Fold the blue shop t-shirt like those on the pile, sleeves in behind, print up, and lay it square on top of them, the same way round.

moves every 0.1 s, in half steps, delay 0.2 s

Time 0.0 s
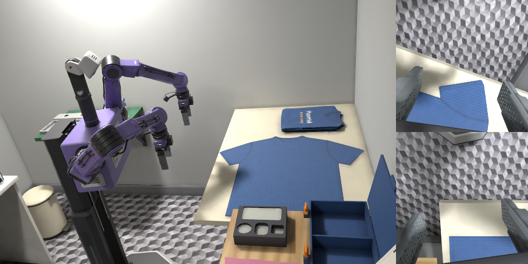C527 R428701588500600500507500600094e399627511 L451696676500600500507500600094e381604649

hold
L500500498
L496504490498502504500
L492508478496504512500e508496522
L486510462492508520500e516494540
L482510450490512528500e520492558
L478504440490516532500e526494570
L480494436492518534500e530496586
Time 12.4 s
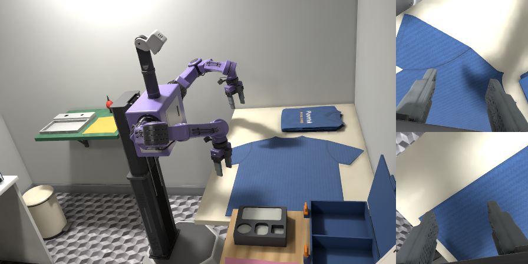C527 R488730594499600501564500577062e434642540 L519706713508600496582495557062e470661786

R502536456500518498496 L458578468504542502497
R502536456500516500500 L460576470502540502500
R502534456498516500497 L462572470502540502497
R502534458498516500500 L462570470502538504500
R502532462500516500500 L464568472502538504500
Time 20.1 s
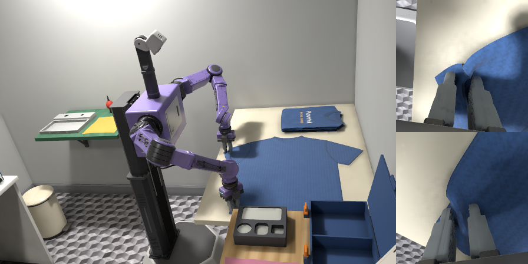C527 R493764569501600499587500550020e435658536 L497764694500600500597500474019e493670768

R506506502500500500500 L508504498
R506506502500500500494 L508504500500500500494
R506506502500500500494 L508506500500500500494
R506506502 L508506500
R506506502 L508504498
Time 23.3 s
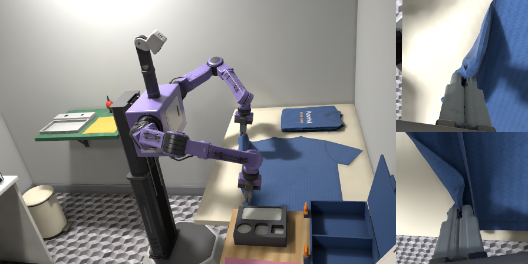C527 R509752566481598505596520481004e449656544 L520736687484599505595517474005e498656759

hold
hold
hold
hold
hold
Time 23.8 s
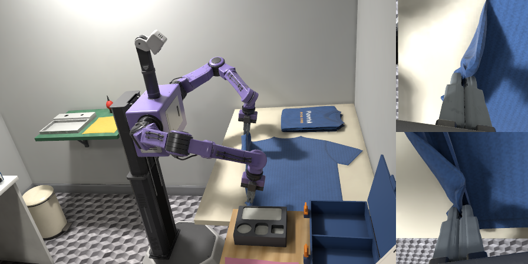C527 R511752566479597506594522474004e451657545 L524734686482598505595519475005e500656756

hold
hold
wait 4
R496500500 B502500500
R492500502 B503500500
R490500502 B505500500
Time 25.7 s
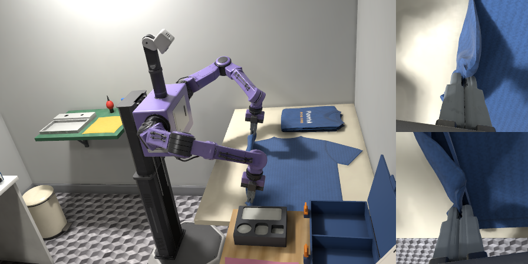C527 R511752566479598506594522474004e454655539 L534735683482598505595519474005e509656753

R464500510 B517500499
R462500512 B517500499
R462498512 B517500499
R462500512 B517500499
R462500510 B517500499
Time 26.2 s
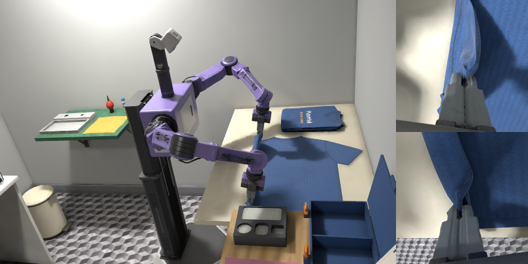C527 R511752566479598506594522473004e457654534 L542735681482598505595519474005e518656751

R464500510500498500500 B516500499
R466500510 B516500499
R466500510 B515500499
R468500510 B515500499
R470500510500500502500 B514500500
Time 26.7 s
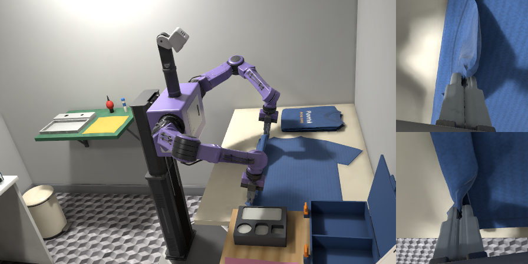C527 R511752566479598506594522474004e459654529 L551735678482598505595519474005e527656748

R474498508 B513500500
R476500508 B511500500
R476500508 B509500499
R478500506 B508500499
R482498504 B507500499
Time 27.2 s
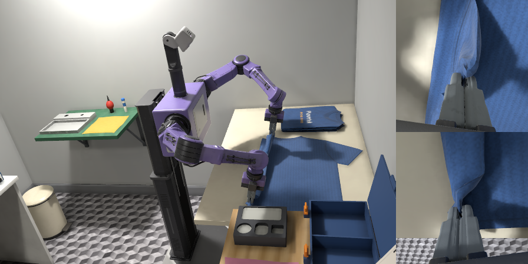C527 R511752566479597506594522474004e461654526 L557735676482598505595519473005e534656746

R488498502 B506500500
R492500502
B502500500
R496500502 L498498502
hold
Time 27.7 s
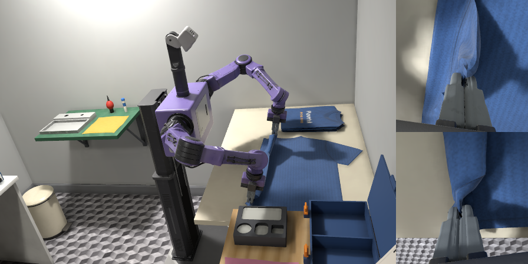C527 R511752566479597506594522474004e462654524 L560735675482598505595519473005e537656745

hold
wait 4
R504496498498504500500 L502502500500498502500
R510494498498508502500 L506506498500498504500
R514496496496514504500 L516510496502498506500
R516500496496518506500 L526514496502498508500
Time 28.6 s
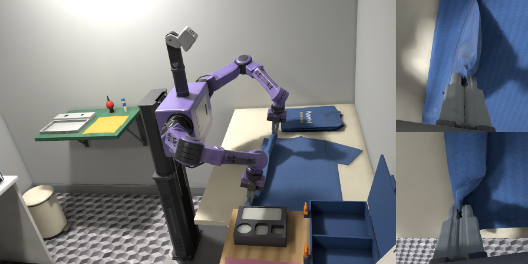C527 R511752566478597506594522473004e462654524 L560734675482598505595519473005e537656745

R518504496496520508500 L532518494502500510500
R520504496496524508500 L536524492502500510500
R520506494496526508500 L538526490502500510500
R522508494494528508500 L538530492504500512500
R522512494494530510500 L536534492504500512500
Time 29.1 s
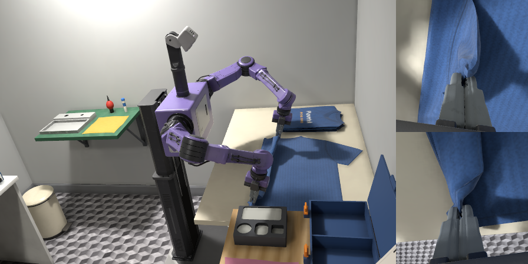C527 R514752565475597507588526460004e467654526 L566738674475597507593525475005e540658740

R522514496492532512500 L534538492504500512500
R518516494492532512500 L532540494502500512500
R518516496492530510500 L530540494502500512500
R514518496492530510500 L526540496502500512500e514544456
R512518498492528510500 L520540496504500512500
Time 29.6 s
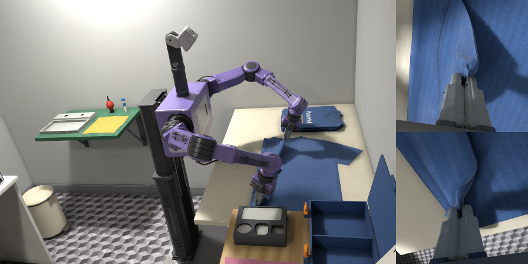C527 R519754564468595508574530439004e474656528 L574746672466594509590535476005e545663729

R510518496492528510500 L516540498504500512500
R508516498492526510500 L512538500504500510500
R504516498492522508500 L508534500502500510500
R502514500492520508500 L506530500502500508500
R500512500494516506500 L504526500502500506500
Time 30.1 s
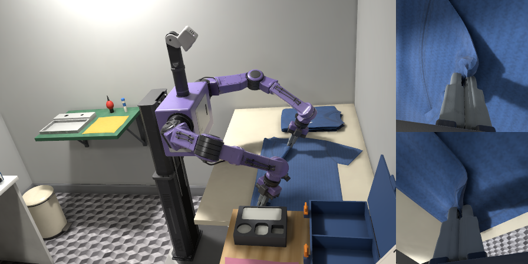C527 R522758563463592510555531423004e480658531 L579755671457589512586545477005e547672719

R502508500494514506500 L502520500502500504500
hold
R500502500498504502500 L500504502500500502500
hold
hold
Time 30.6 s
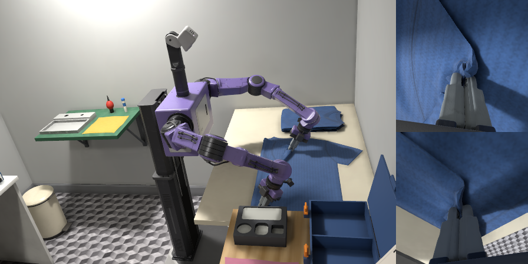C527 R522761563459591511544530415004e483660532 L579760671452587513584549477005e547677713

hold
R506500498 L502502498
R510500496
R514500494 L504504500
R514500494502502500505 L506504500500500500504
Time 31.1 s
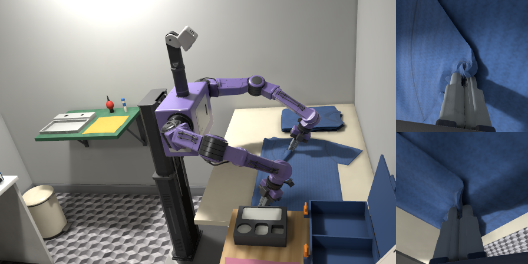C527 R523761562459591511543530415004e483660532 L580760671452587513584550477005e547678713

R510500496
R506500498500500500509 L502500500500500500512
L500498500
R502498498 L502498500
R506498492498500494500 L512498498500500496500
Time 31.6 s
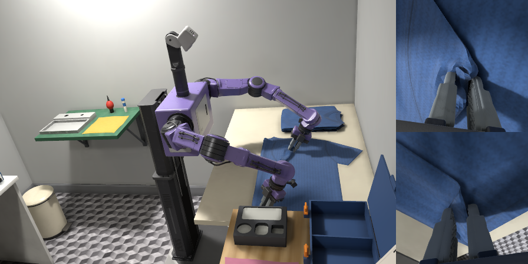C527 R525761561459591512543530415017e484661533 L580761671452587513584550477018e547679711

R514498486498500488500 L524498494498500490500
R518500482496500484500 L532500492498500488500
R520500480496500484500 L534500490496500486500
R518500480496500484500 L532500490496500486500
R520500480496500484500 L534500492496500486500
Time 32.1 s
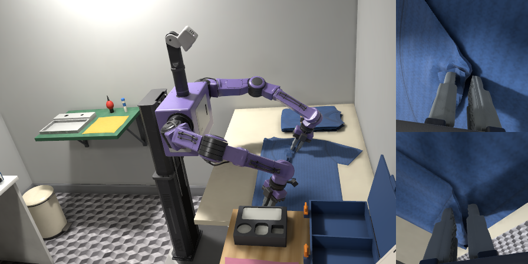C527 R528761559465593510545526414017e482660532 L585761670456589512586545477018e547678710

R520500480496500484500 L534500492496500486500
R520500480496500484500 L534500492496500488500
R520500480496500484500 L534500490496500488500
R520496482496500484506 L534496492498500486505
R520484490496500486500 L528484494496500484500
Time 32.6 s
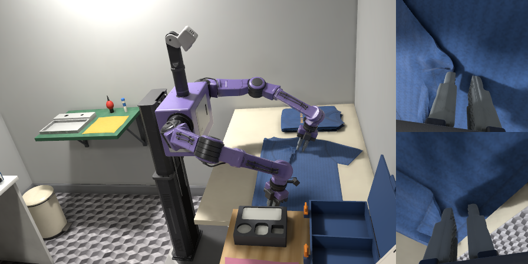C527 R532761555476597507548518414017e479660530 L591761668465593509590537475018e547678708

R522470500496500488507 L522470494496500480508e504474534
R526454506496500486500 L520454496494500478500e502462550
R530442510496500484508 L522442496494500474508e502452554
R534436510496500484500 L522436494492500472500
R534436508496500484505 L522436492492500472505
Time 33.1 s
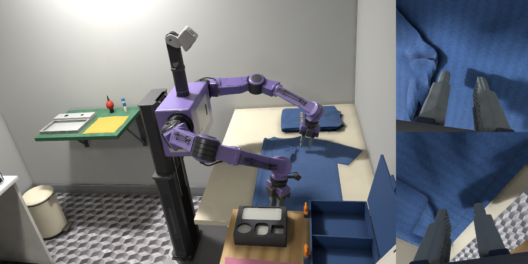C527 R537755553488599504549509413039e476657529 L598755666479598506594522474039e547675711

R532444508496500486500 L520442494492500474500
R526454508496500488500 L518452496494500478500
R516472506 L512470498
R506486502
hold
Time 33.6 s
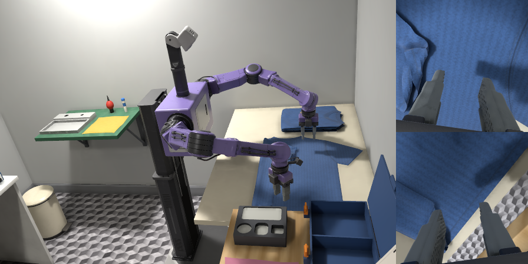C527 R544743555499600500550501413044e473652529 L602743665498600501596502474044e546664721

L500502498500500500500
hold
L498500500
L496500502
L486502506
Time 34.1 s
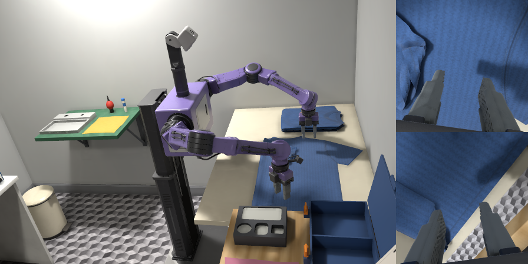C527 R545741555500600500550500413044e473651529 L603742665500600500597500474044e546663722

L472508510
L456512514
L446514516
L436516520e486492548
L432518520e484496550
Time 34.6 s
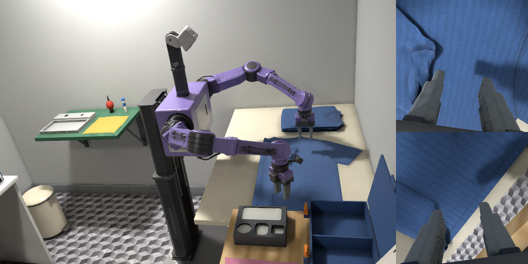C527 R545742555500600500550500413044e473651529 L598743667500600500596500474044e545661726

L430520522e482496550
L430520522e482496546
L432518520e484496538
L436518518e484498536
L446514516e486500530
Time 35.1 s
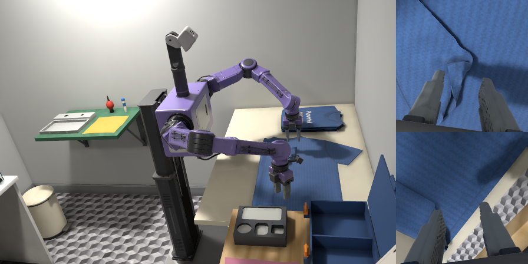C527 R545741555500600500550500413044e473651529 L582747672500600500597500474044e542660737

L456512514
L474508510
L488504504
hold
hold
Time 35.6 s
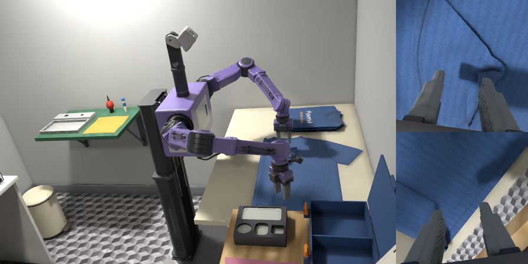C527 R544741555500600500550500413044e473651529 L572750675500600500597500474044e539660743

L500508496500500500491
L498518494500500500478
L498530490
L500536490500500500488
L500540488
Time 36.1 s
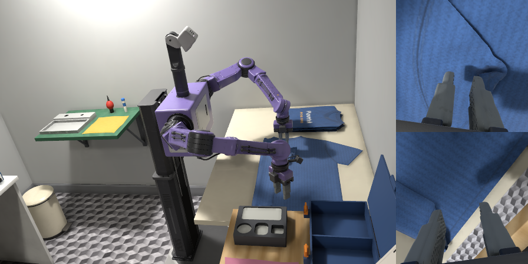C527 R544741555500600500550500413044e473651529 L572752674500600500597500474022e539660742

L498540488500500500490
L498534488
L500528490
L512518492
L522510492e506514488
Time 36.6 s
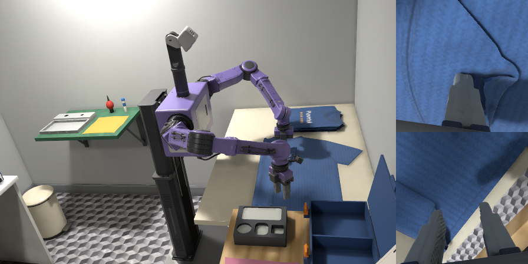C527 R545741555500600500550500413044e473651529 L572761672500600500597500474000e542663738

L532502492e506516488
L534500492e506512486
L534500492
L534500492
L534500492
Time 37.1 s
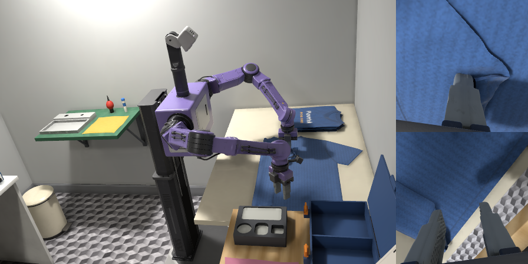C527 R545741555500600500550500413044e473651529 L577762670500600500597500474000e543666735

L534502492
L536502494
L534502494
L534500494
L534500492
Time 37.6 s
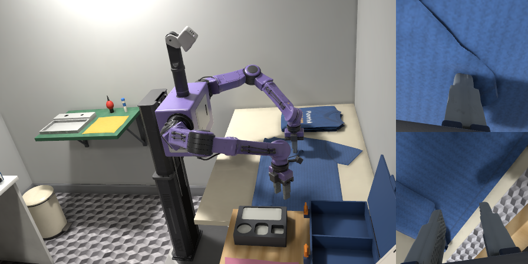C527 R544741555500600500550500413044e473651529 L585763668500600500596500474000e545668730

L534502492
L534502494
L534502494
L534502494
L534502492e504520476
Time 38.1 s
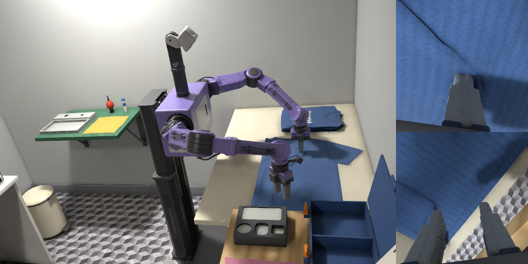C527 R544741555500600500550500413044e473651529 L593763666500600500597500474000e546670725

L534498492500500500510
L524488496
L512474498500500500512
L504456500
L502444502500500498513
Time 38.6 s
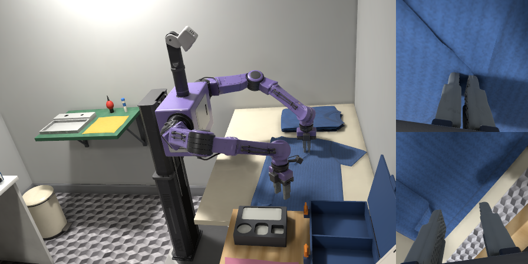C527 R545742555500600500550500413044e473651529 L600762665499600500596501474021e547673720

L502440502
L502442502500500500509
L502448500e496480512
L500456500
L500472502
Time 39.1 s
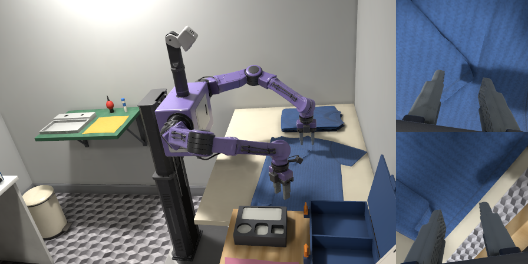C527 R544741555500600500550500413044e473651529 L600751665500600500597500474044e546666722

hold
hold
hold
R494506510500498500496 L486506508500500500496
R484512522500498500490 L470510516500500500489
R474518534500494500500 L454514526
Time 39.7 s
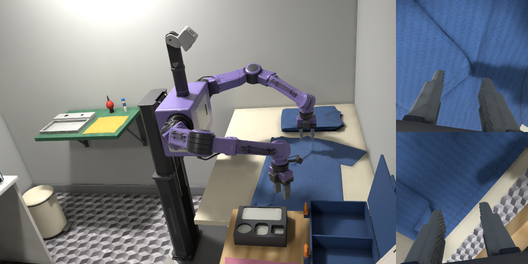C527 R544741555500600500550500413044e473651529 L600745665500600500596500474044e546664723

R468522540500494498492 L444516532500500500493
R466526544500492498500 L436520538
R462528548502492500492 L430522540500500500492e478498562
R460530552502490500500 L426524542e474504566
R458530554500490500493 L424526544500500500492
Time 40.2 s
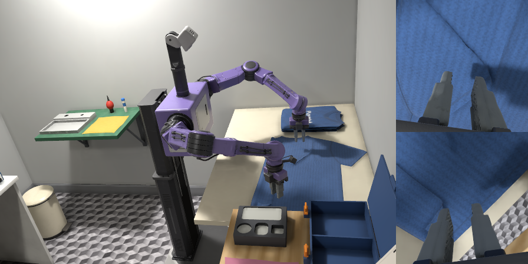C527 R540745561500600500552500415026e473652529 L592748670500600500596500474026e544662733

R458532554500490500500 L424524544
R458530552500490500496 L426524544500498502497
R462528548502490500500 L432522540
R466526544500492500495 L438520536500500502495
R470524538500494500500 L446518530
